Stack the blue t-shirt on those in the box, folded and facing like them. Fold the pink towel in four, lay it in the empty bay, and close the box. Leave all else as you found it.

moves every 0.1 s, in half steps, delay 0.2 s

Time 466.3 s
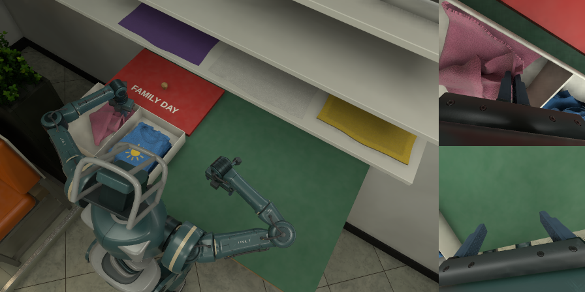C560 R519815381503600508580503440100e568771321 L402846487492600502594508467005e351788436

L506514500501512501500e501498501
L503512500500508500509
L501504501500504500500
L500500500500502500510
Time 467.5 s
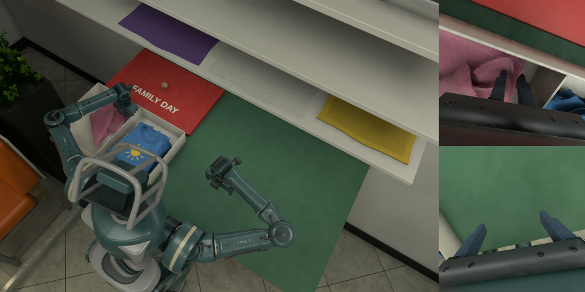C560 R519815381503600508580503440100e568771321 L406850487494600502590506456021e353789437

L501468501497500497500
L499466501499500499500
L494468500
L492470500500500500503
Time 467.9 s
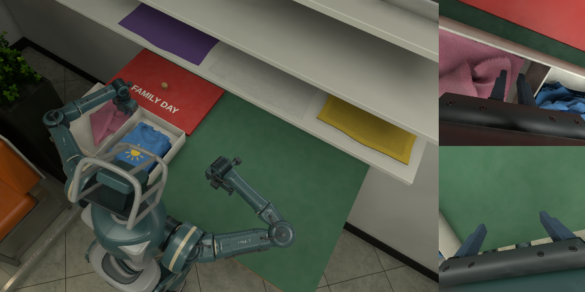C560 R519815381503600508580503440100e568771321 L408844487499600500590501455021e353788437

L489474500
L489478500
L492484500
L493490501500500500503
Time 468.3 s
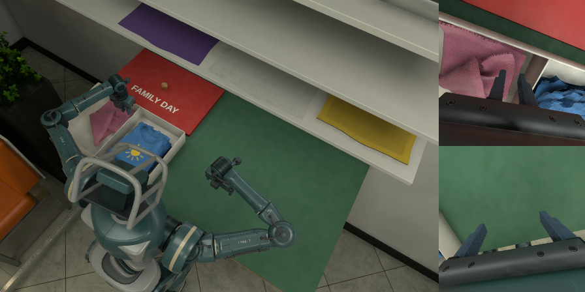C560 R519815381503600508580503440100e568771321 L406838487499600499590500456024e351786436

L489492503500496500500
L483490503500490500504
L473486504500486500500
L465482506500482500505
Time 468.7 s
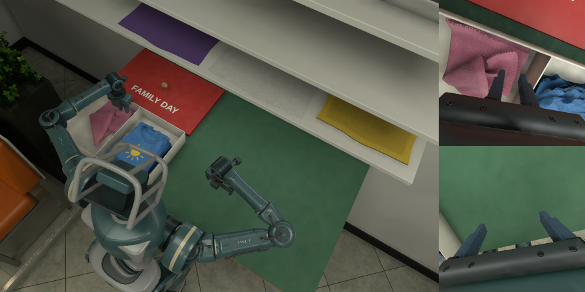C560 R519815381503600508580503440100e568771321 L404835487499600500590500457030e350786436

L462480509500480500500
L463480508500480500503
L467482506500482500500
L473486507500486500500
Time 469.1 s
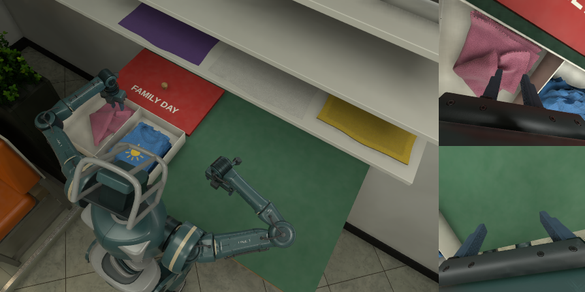C560 R519815381503600508580503440100e568771321 L396831488500600500595500470039e347785433

L480490505500490500500
L486492503500492500500
hold
hold
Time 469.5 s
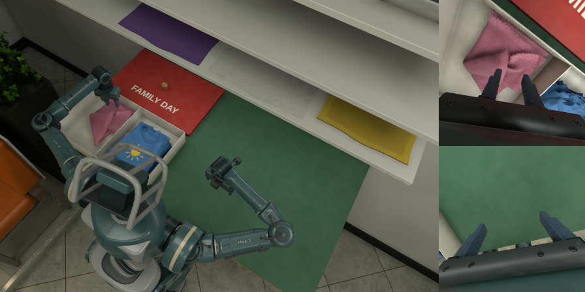C560 R519815381503600508580503440100e568771321 L391829489500600499598500479039e345784432

hold
L497502500500492500503
L494500500500484500500
L493500501500474500500
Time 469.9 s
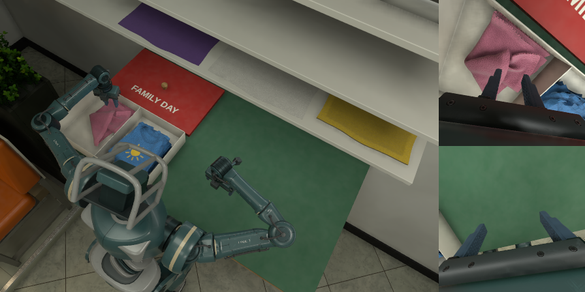C560 R519815381503600508580503440100e568771321 L390828489500600499598500481039e345784431

L492500500500466500500
L490502498500462500500
L489502500500462500503
L490502501500462500500
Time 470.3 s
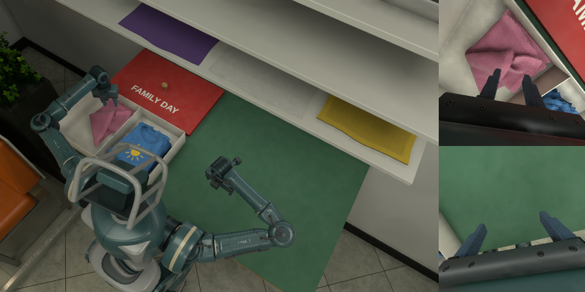C560 R519815381503600508580503440100e568771321 L389828489500600499600500502042e344784431

L490502501500462500500
L492502500500462500500
L492502500500462500500
L490502501500462500500
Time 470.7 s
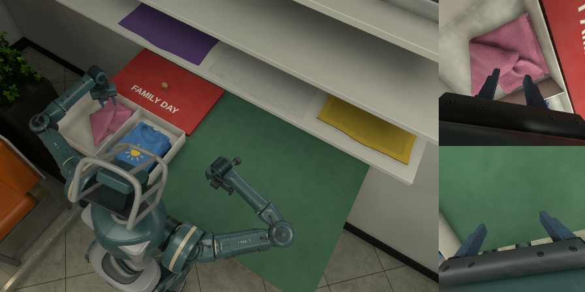C560 R519815381503600508580503440100e568771321 L387829490500600500595500530045e343784430

L490502501500462500500
L489504500499462501500
L492504500499462501500
L492504500499462501500
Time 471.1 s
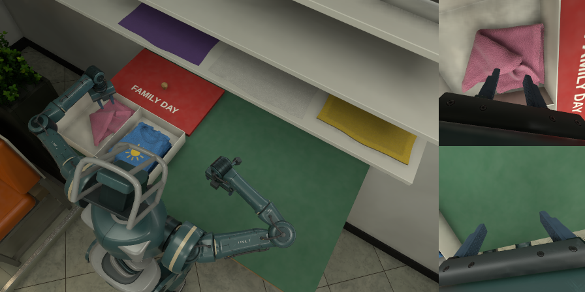C560 R519815381503600508580503440100e568771321 L385829490500600499583500556045e342785429

L489504500499462501503
L489504500499462501500e494494497
L490504501499462501500
L490504501499464501500
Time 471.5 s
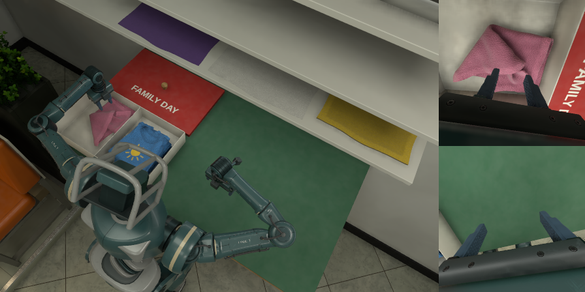C560 R519815381503600508580503440100e568771321 L382830490499600498563502578048e342785429

L489508500499462501500
L489508500499462501500
L490508501499462501500
L492508500499462499500
